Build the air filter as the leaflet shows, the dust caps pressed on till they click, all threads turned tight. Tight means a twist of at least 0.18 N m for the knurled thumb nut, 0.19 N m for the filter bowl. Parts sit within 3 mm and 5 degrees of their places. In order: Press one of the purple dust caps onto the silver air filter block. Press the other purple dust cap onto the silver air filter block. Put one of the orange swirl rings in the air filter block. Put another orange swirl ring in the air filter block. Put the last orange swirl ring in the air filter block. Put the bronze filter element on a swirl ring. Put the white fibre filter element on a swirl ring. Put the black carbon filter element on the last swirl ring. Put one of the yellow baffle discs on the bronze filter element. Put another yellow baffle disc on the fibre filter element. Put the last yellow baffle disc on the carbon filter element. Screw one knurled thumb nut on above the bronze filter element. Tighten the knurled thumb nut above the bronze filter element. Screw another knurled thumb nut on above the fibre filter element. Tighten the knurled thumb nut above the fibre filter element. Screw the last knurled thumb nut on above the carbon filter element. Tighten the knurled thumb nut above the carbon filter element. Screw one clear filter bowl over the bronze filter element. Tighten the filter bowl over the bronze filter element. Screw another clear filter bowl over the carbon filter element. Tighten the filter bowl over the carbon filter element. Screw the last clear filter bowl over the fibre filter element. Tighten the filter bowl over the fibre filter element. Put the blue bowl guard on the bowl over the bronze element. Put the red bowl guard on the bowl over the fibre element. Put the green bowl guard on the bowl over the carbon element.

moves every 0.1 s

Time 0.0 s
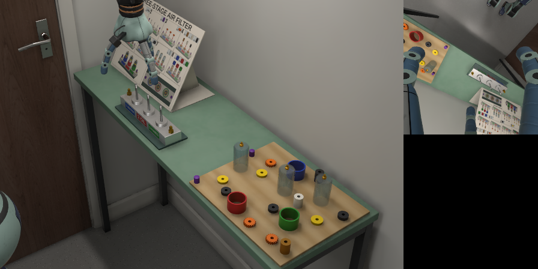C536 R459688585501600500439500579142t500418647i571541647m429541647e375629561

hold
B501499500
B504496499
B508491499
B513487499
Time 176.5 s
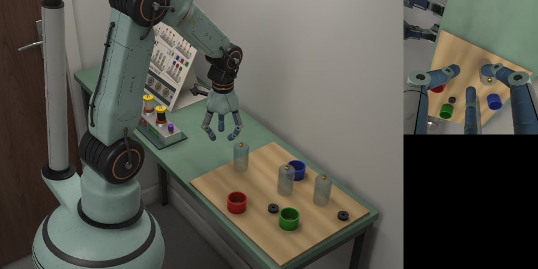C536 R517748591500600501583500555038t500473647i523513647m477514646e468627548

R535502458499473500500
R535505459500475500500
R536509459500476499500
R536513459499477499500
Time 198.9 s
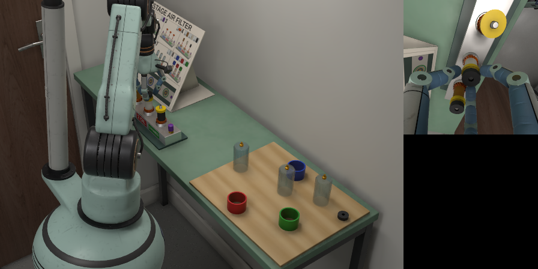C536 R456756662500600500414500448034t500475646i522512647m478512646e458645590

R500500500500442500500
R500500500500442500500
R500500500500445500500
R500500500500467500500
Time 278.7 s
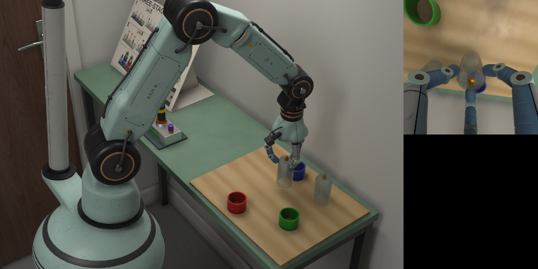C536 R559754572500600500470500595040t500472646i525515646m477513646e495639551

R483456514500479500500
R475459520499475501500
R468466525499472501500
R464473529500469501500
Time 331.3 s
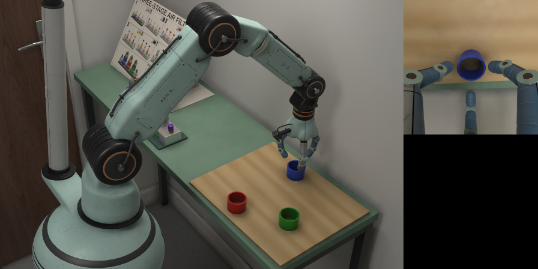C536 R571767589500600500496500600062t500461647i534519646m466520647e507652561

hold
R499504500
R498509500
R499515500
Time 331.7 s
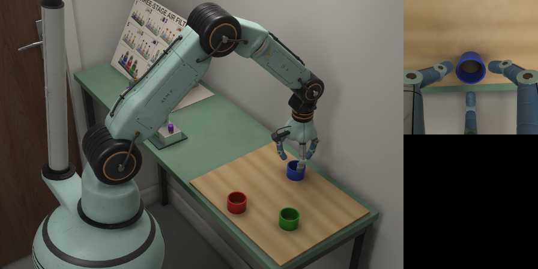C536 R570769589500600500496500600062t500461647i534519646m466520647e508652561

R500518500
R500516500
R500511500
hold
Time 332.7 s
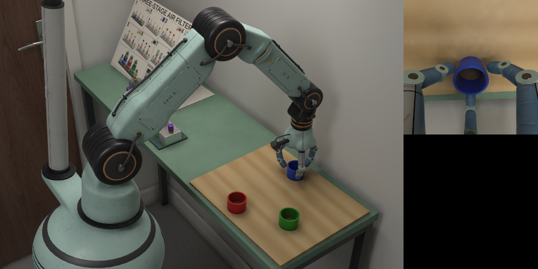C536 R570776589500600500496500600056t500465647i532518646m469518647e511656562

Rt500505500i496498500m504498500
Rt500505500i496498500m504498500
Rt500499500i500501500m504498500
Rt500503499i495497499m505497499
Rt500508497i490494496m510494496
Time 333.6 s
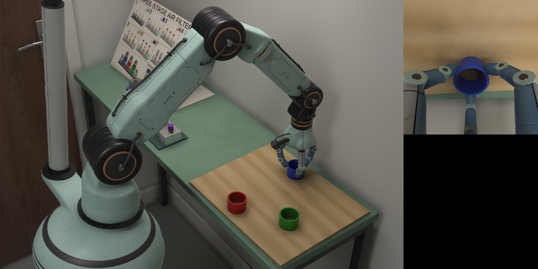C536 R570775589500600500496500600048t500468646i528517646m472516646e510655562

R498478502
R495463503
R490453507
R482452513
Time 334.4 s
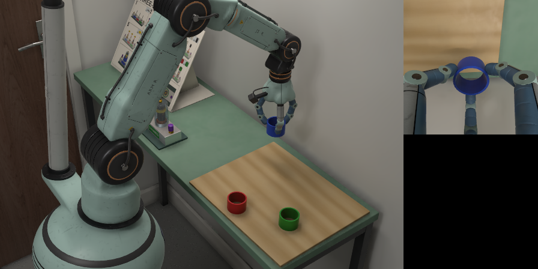C536 R552743602501600500496500600048t500468646i528517646m472516646e490639559

R457483531499500501500
R455488532i487491495m513493495
R456492533
R455496533
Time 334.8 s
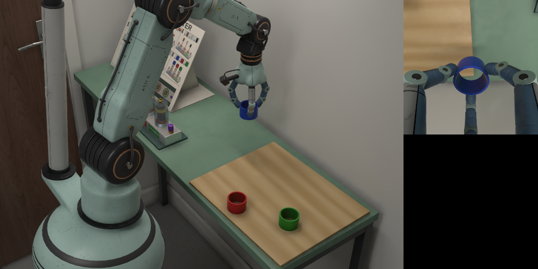C536 R533738616501600499497501600048t500468646i529516646m473516646e481635561

R455498533
R455500532
R454500533
R455500533
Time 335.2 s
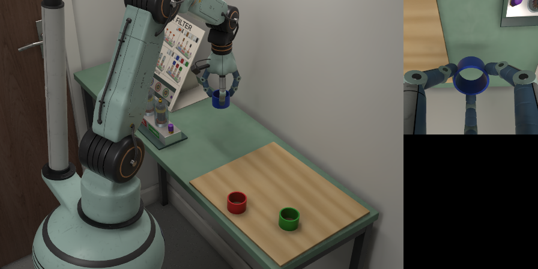C536 R513738630500600499497501600048t500468646i529516646m473516646e474634564

R456500533
R456501533
R454501533
R454501533501500500500
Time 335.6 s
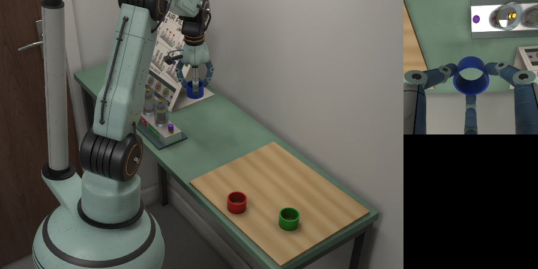C536 R493738644500600499497501600048t500468646i529516646m473516646e469635571

R455500533
R455500533
R455500533
R456501532
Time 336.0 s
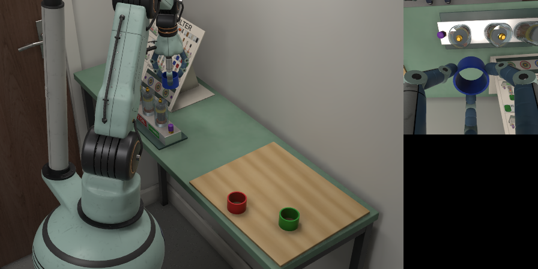C536 R473738659501600500497500600048t500468646i529516646m473516646e464638579

R456501532i487491495m512492495
R456501532
R456501533
R457502532
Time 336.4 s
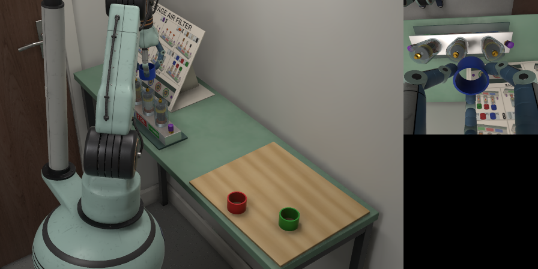C536 R454738673500600500497500600048t500468646i529516646m473516646e457645590

R465505525
R477511516
R488515509
R496516503500500500500
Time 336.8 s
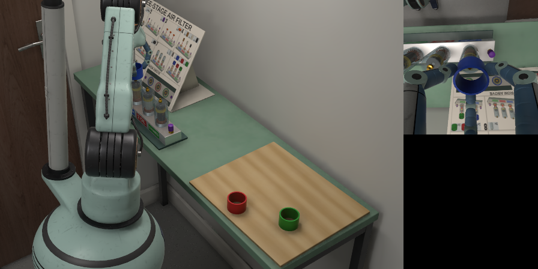C536 R445743679500600500497500600048t500468646i529516646m473516646e452651598

R500513500
hold
hold
hold
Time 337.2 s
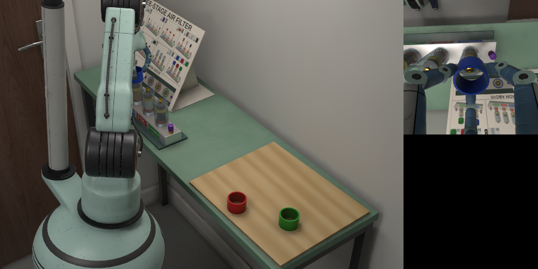C536 R445746679500600500497500600048t500468646i529516646m473516646e451652599

R500500500
Ri487490495m511492496
R500503499
R501505497500500501500
R501506498
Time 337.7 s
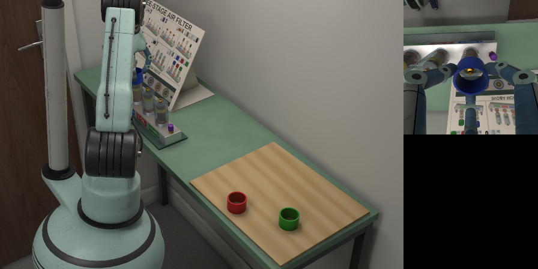C536 R445747679500600500497500600048t500468646i529516646m473516646e452652599

R501505499
R500504500
hold
hold
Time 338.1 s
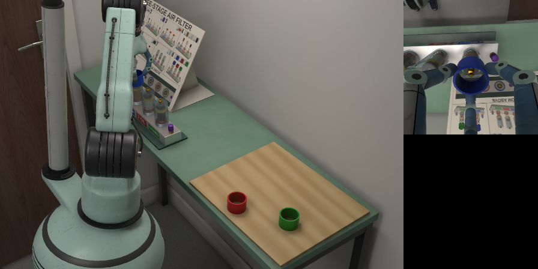C536 R445749679500600500497500600048t500468646i529516646m473516646e452652599

hold
R500504500
R500508500
R500515500
R500521500
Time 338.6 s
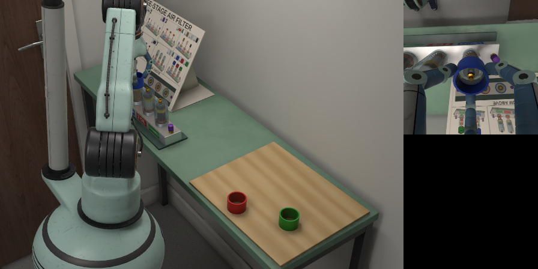C536 R445752679500600500497500600048t500468646i529516646m473516646e452653600

R500525500
R500525500
R500524499
R500522500
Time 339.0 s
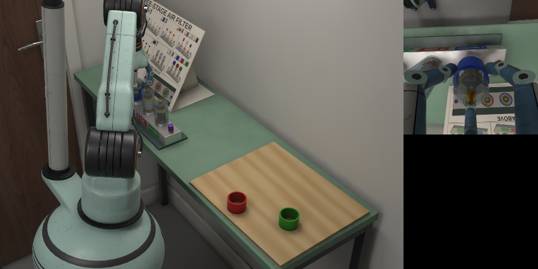C536 R445763679500600499497501600048t500468646i529516646m473516646e452657603

R500517500
R500510500
hold
R500501500
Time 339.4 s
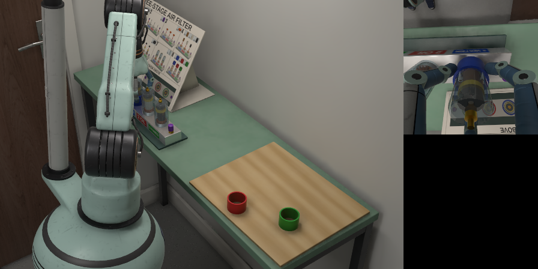C536 R445768679500600500497500600048t500468646i529516646m473515646e452660605

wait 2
Rt500506498i493495498m505496498
Rt500501500i499500500m501500500
Rt500498500i502501500m498501500
Rt500496500i504502500m497502500
Rt500494500i505503500m495503500
Rt500495500i504503500m495503500
Ri501502500
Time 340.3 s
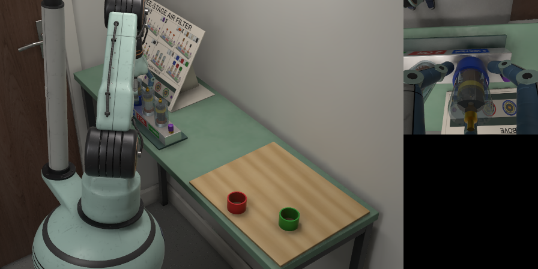C536 R445768679500600500497500600060t500462647i534519646m468518646e452660605

Rt500499500
hold
R500499500
R500495500
R500489500
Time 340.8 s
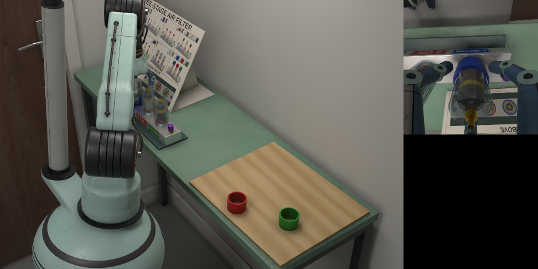C536 R445768679500600500497500600062t500461647i534520646m466520646e452659605

R500478500
R500464500
R503456495
R509455486500499500500
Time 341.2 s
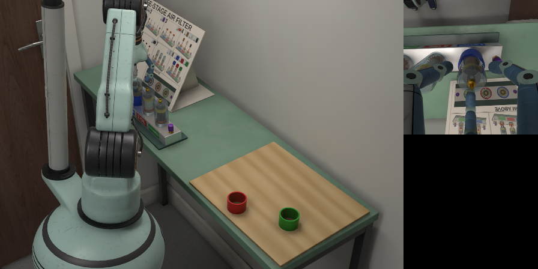C536 R446753678500600500497500600062t500461647i534520646m466520646e452653600

R516461475
R522471465
R527481459
R529490456
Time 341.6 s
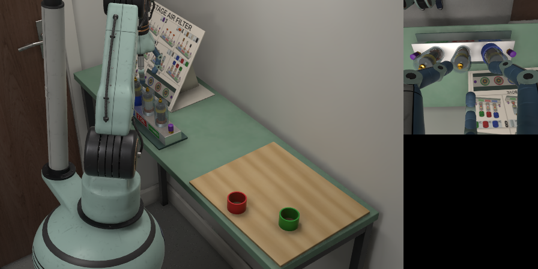C536 R454740664499600501496499600062t500461647i534520646m466520646e457641585

R530496454
R529499453
R530500453
R530500454499499500500
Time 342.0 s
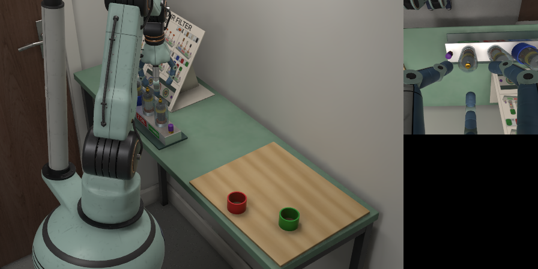C536 R468739644499600501496499600062t500461647i534520646m466520646e461632569

R529500455
R529500454
R530500454
R530499454
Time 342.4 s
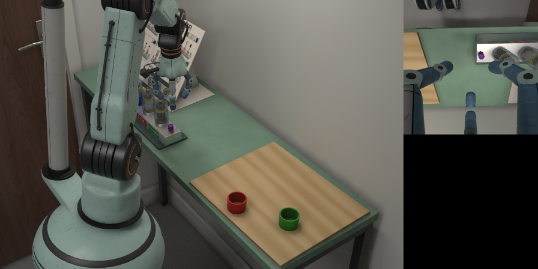C536 R479739626499600501495499600062t500461647i534520646m466520646e462627554

R530499454
R529500455499499499500
R530501454
R529501455
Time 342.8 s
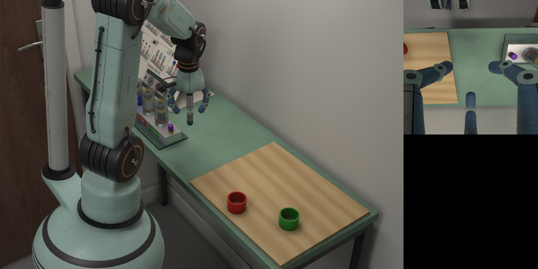C536 R493739604499600501494499600062t500461647i534520646m466520646e460625542

R530501454
R530503454
R529506455
R530508455
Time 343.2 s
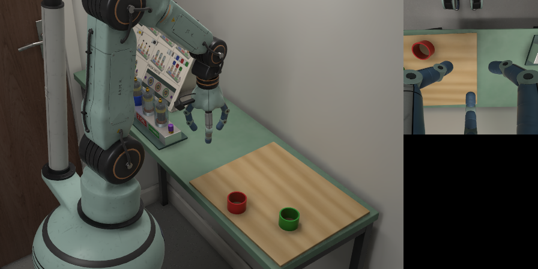C536 R506740584499600501494499600062t500461647i534520646m466520646e456624537

R529512456499499499500
R528517457
R527524459
R524530464
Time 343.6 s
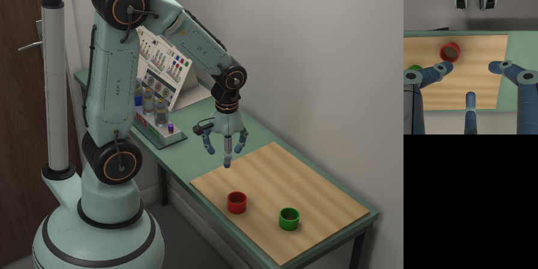C536 R518748565500600501493499600062t500461647i534520646m466520646e461625540

R520536471
R514541480
R508537488
R504526495500500499500
